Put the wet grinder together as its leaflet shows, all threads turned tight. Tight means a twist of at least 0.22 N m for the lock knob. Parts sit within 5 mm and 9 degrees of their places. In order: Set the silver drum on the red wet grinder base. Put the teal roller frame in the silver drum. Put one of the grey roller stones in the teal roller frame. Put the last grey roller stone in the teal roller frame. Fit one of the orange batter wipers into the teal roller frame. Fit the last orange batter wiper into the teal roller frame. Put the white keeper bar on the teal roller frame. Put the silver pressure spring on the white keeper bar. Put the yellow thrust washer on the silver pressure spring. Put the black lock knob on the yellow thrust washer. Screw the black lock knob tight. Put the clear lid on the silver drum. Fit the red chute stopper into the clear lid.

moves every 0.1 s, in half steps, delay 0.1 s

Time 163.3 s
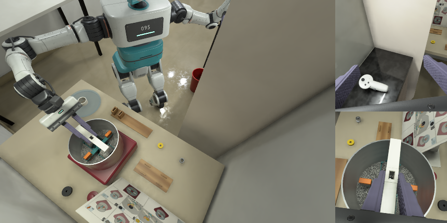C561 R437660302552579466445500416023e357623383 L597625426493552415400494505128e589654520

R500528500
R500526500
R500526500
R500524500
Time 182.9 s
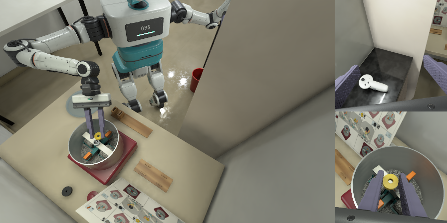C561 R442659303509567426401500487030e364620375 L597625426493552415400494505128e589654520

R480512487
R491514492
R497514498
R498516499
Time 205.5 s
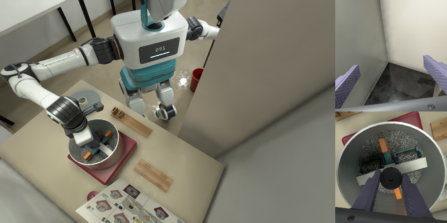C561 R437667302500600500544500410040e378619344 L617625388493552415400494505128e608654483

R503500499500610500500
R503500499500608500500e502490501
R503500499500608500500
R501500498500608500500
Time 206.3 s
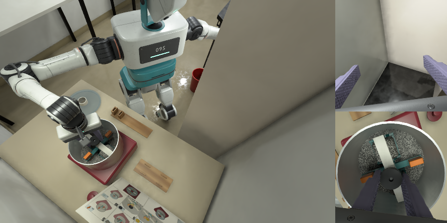C561 R437667302500600501408500462040e378619344 L617625388493552415400494505128e608654483

R501500498499608502500
R501500498499608502500
R501500498499608502500
R501500498499608502500e503492499
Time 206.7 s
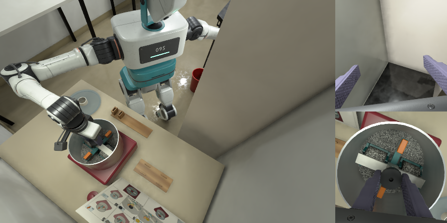C561 R437667302500600501409500541040e378619344 L617625388493552415400494505128e608654483

R499500497499608502500
R499500497500608500500
R499500497500610500500
R501500498499610502500
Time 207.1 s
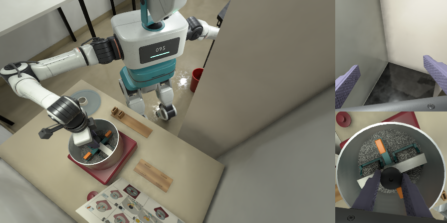C561 R437667302500600500467500594040e378619344 L617625388493552415400494505128e608654483

R501500498499602502500
R501500498500564500500
hold
hold
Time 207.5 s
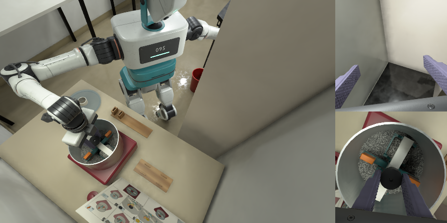C561 R437668302500600500525500597040e378619344 L617625388493552415400494505128e608654483

R500500500500500500500
hold
R500500500500500500510
hold
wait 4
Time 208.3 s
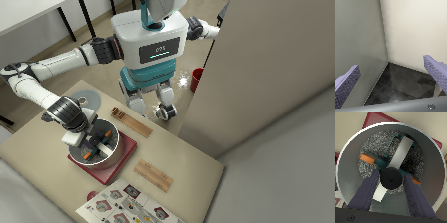C561 R437668302500600500525500597050e378619344 L617625388493552415400494505128e608654483

R500500500500492500500
R500500500500454500500
R500500500500414500500e498494503
R500500500500396500500
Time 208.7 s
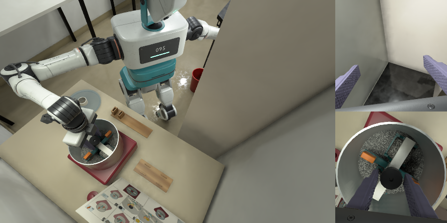C561 R437668302500600500519500598050e378619344 L617625388493552415400494505128e608654483

R500498500500392500500
R500500500500392500500
R500500500501392498500
R500500500501392498500
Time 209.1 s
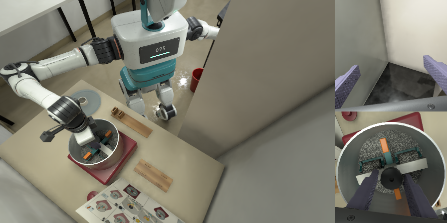C561 R437667302500600500445500583050e378618344 L617625388493552415400494505128e608654483

R498500499500392500500
R498500499500392500500
R500500500500392500500e498494503
R500500500500392500500
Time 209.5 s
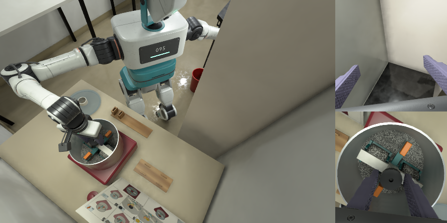C561 R437667302500600500402500517050e378619343 L617625388493552415400494505128e608654483

R502500501500390500500
R500500500501390498500
R500500500501392498500
R500500500500392500500
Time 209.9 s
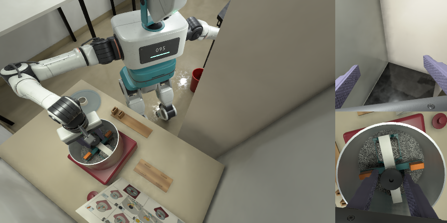C561 R437667302500600500427500432050e378619344 L617625388493552415400494505128e608654483

R500500500500392500500
R500500500500392500500
R500500500500392500500e499496502
R500500500501392498500
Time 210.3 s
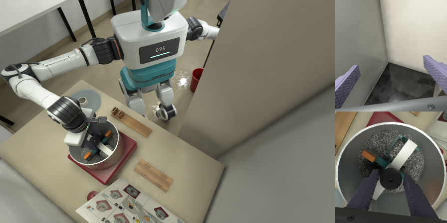C561 R437667302500600500499500400050e378619343 L617625388493552415400494505128e608654483

R500500500501392498500
R500502500500392500500
R500500500500392500500
R500500500500392500500
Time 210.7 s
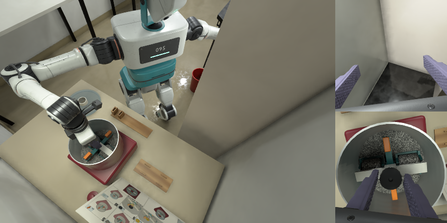C561 R437667302500600500564500423050e378619344 L617625388493552415400494505128e608654483

R500500500500392500500
R500500500500392500500e502492501
R500500500500390500500
R500498500500392500500
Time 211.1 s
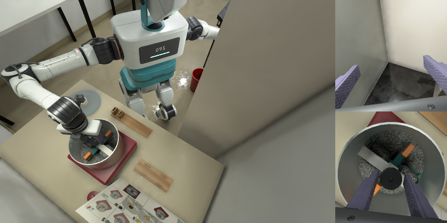C561 R437668302500600500600500504050e378619343 L617625388493552415400494505128e608654483

R500500500500400500500
R500500500500436500500
hold
hold
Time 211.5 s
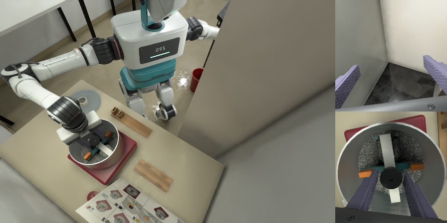C561 R437667302500600500575500566050e378619343 L617625388493552415400494505128e608654483

R500500500500500500486
hold
hold
hold
hold
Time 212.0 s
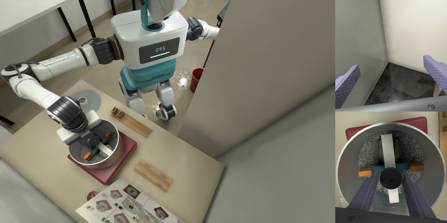C561 R437667302500600500574500567041e378619343 L617625388493552415400494505128e608654483

R500500500
R500500500500508500500
R500500500500546500500
R500500500500586500500
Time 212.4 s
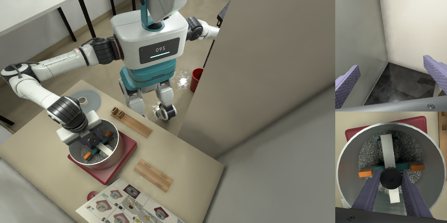C561 R437667302500600500578500562041e378619343 L617625388493552415400494505128e608654483

R500500500500604500500
R500500500500608500500
R500500500500608500500
R500500500500608500500e502492501
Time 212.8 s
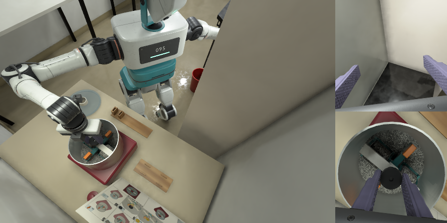C561 R437667302500600500599500490041e378620343 L617625388493552415400494505128e608654483

R500500500500608500500
R502500501500608500500
R502500501499610502500
R503500499502610501500
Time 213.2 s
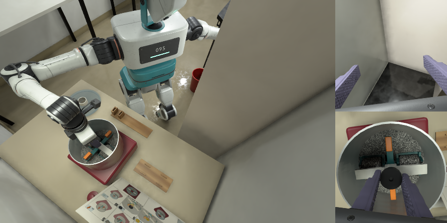C561 R437667302500600500561500421041e378619344 L617625388493552415400494505128e608654483

R503500499500608500500
R503500499500608500500
R503500499500608500500
R501500498500608500500e498494503
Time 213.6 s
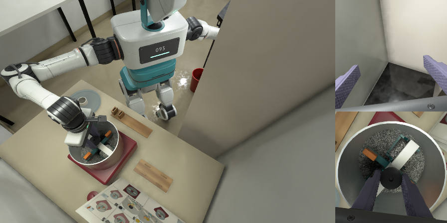C561 R437667302500600501484501401041e378619343 L617625388493552415400494505128e608654483

R501500498500608500500
R501500498499608502500
R501500498499610502500
R501500498497610501500
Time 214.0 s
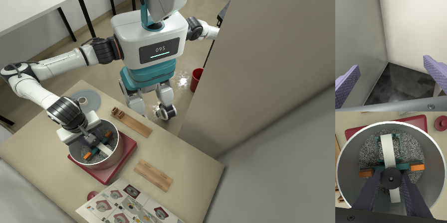C561 R437668302500600501424500435041e378619344 L617625388493552415400494505128e608654483

R501500498497608501500
R501500498499608502500
R501500498499608502500e499494502
R501500498499608502500
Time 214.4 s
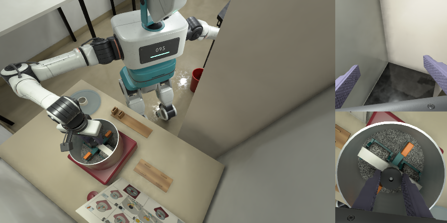C561 R437668302500600501402500521041e378619344 L617625388493552415400494505128e608654483

R501500498499610502500
R501500498500610500500
R501500498500608500500
R501500498500608500500
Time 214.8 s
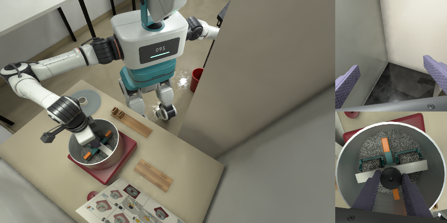C561 R437668302500600500449500586041e378619344 L617625388493552415400494505128e608654483

R501500498502608501500
R501500498502602501500e499492502
R501500498500564500500
R500500500500522500500
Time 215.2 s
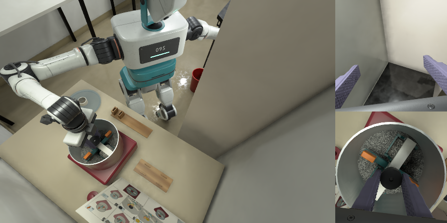C561 R437668302500600500521500598041e378618344 L617625388493552415400494505128e608654483

R500500500500504500500
hold
hold
R501500498500500500510
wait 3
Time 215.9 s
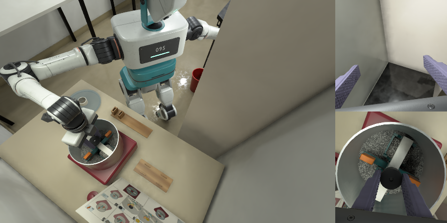C561 R437668302500600500525500597041e378618344 L617625388493552415400494505128e608654483

R500500500
hold
R499500502500492500500
R500500500500454500500
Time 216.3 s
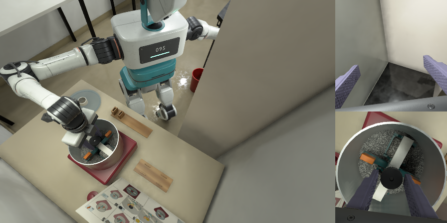C561 R437668302500600500525500597051e378618344 L617625388493552415400494505128e608654483

R500500500500414500500
R500500500500396500500
R500500500500392500500
R500500500500392500500
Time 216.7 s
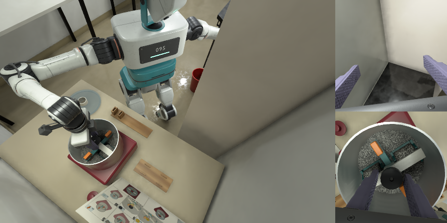C561 R437668302500600500473500596051e378618344 L617625388493552415400494505128e608654483

R498500499500392500500
R500500500500392500500
R500500500500392500500e499498502
R500500500501392498500
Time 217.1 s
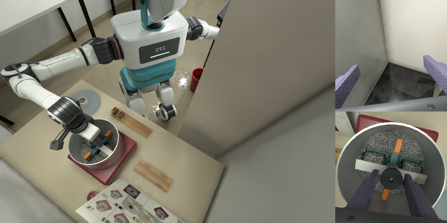C561 R437668302500600500411499546051e378619343 L617625388493552415400494505128e608654483

R500500500501392498500
R500502500500392500500
R500500500500392500500
R500500500500392500500e499496502
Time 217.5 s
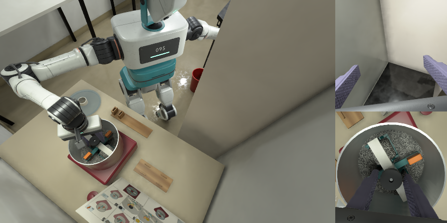C561 R437668302500600500405500467051e378619343 L617625388493552415400494505128e608654483

R500500500500392500500
R500500500501390498500
R500500500501390498500
R498500499500392500500
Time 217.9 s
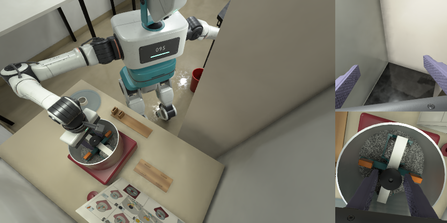C561 R437668302500600501469501405051e378619343 L617625388493552415400494505128e608654483

R500500500500392500500
R500500500500392500500
R500500500500392500500e498496503
R500500500500392500500
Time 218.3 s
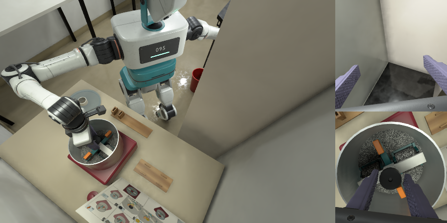C561 R437668302500600500538500408051e378620343 L617625388493552415400494505128e608654483

R500498500501392498500
R500500500502392501500
R500502500500392500500
R500500500500392500500
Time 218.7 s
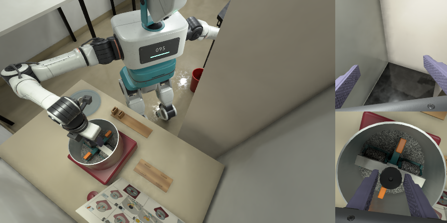C561 R437668302500600500597501474051e378619343 L617625388493552415400494505128e608654483

R500500500500392500500
R500500500500392500500e498494503
R500500500500398500500
R500498500500436500500
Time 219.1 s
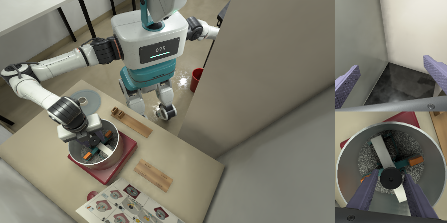C561 R437668302500600500586500552051e378619343 L617625388493552415400494505128e608654483

hold
hold
R500500500500500500486
hold
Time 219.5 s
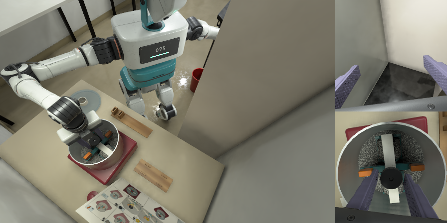C561 R437668302500600500574500567051e378619343 L617625388493552415400494505128e608654483

hold
hold
R500500500500508500500
R500500500500546500500
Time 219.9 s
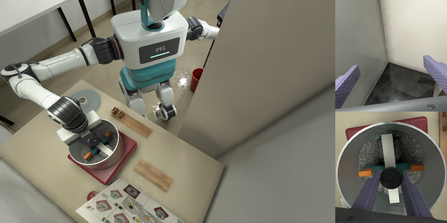C561 R437668302500600500575500566041e378619343 L617625388493552415400494505128e608654483

R500502500500586500500
R500502500500604500500
R500502500500608500500
R500502500500608500500
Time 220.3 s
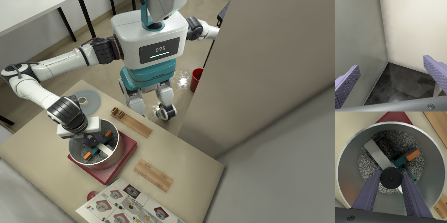C561 R437668302500600500600500510041e378619343 L617625388493552415400494505128e608654483

R500500500500608500500
R502500501500610500500e502492501
R502500501500610500500
R502500501500608500500
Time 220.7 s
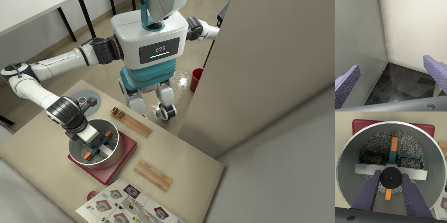C561 R437668302500600500575500434041e378619344 L617625388493552415400494505128e608654483

R502502501502608501500
R503502499502608501500
R503500499500608500500
R503500499500608500500
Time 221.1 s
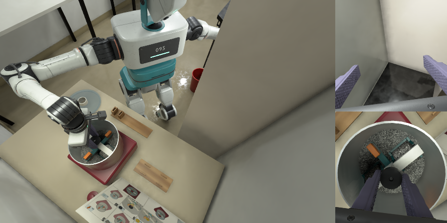C561 R437668302500600501504501400041e378619344 L617625388493552415400494505128e608654483

R503500499500608500500
R503500499499608502500e499494502
R504500497499608502500
R502500497499608502500
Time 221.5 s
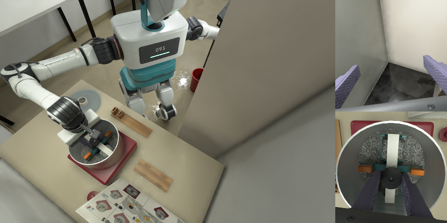C561 R437668302500600501430500428041e378619344 L617625388493552415400494505128e608654483

R502500497497610501500
R502500497497610501500
R502500497497608501500
R502500497499608502500
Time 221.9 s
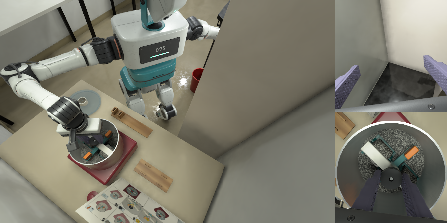C561 R437668302500600501400500502041e378619344 L617625388493552415400494505128e608654483

R502500497499608502500e499494502
R499500497499610502500
R499500497499610502500
R499500497499608502500
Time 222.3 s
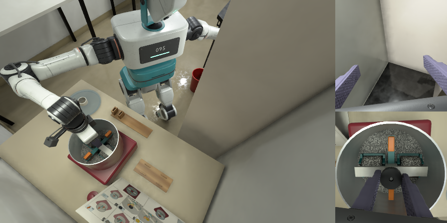C561 R437668302500600501433500574041e378619344 L617625388493552415400494505128e608654483

R499500497499608502500
R499500497499608502500
R499500497499602502500
R498500499500564500500
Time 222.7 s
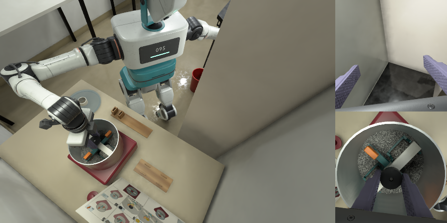C561 R437668302500600500507500600041e378619344 L617625388493552415400494505128e608654483

R498500499500522500500
hold
hold
R498500499500500500510
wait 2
